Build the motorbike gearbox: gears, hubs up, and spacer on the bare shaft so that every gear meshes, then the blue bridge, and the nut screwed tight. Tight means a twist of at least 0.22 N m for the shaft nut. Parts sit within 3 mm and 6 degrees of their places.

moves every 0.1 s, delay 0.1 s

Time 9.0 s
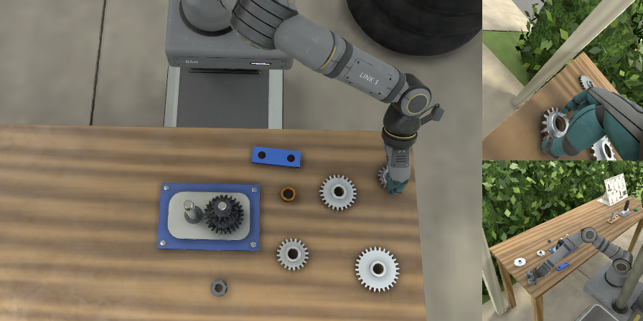C573 R577756317500600500500500400030t513510605i512568605m505536562e507673362

Rt501516497i502483497m500500497
Rm500500497
hold
R499499501m500500497
R499498501
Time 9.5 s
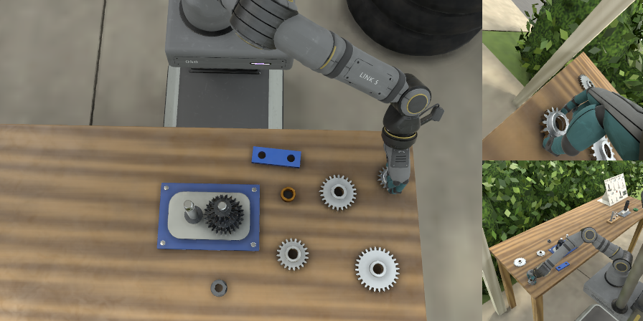C573 R577756317500600500500500400027t513512604i513566605m505536557e507673362

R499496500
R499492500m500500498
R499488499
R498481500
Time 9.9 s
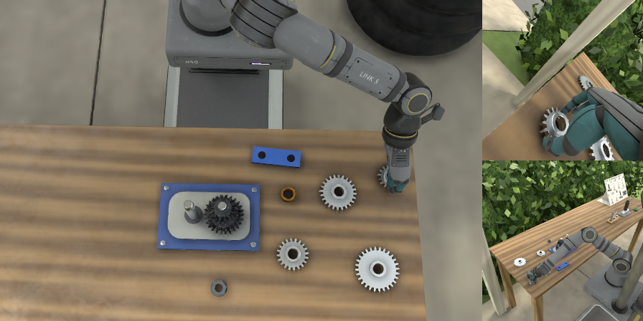C573 R577754317500600500500500400027t513512604i513566605m505536554e506672362

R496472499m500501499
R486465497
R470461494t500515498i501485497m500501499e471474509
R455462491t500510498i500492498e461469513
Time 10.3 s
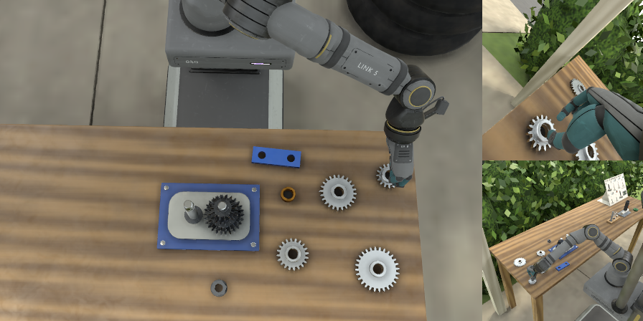C573 R573744316500600500500500400006t514525602i514551603m505537553e501666364

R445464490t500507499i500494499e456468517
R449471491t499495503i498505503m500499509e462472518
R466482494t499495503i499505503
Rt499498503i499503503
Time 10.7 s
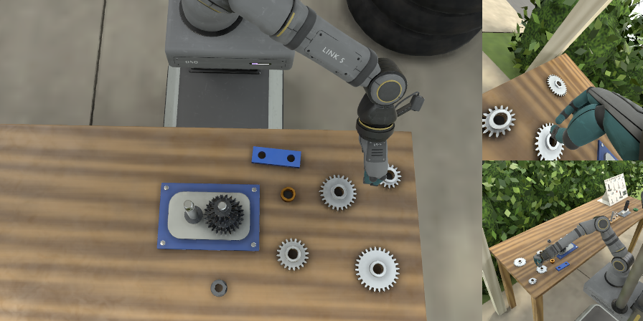C573 R557733313500600500500500400005t513526604i513551604m505536559e488656370

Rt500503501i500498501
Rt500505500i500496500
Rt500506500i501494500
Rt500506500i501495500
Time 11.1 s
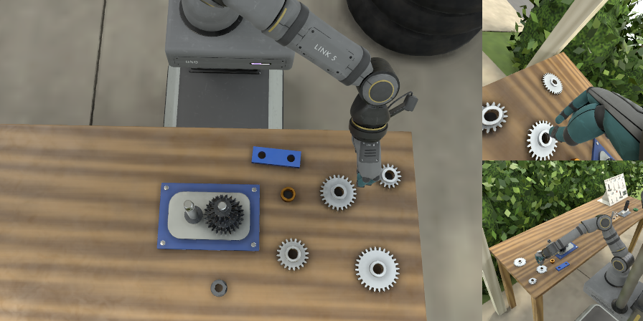C573 R556733313500600500500500400000t513530605i513548605m505536562e488656370

Rt500503500
R504503502t500492500i499508500
R511508506t500485500i499515500
R522515510t500481500i499519500
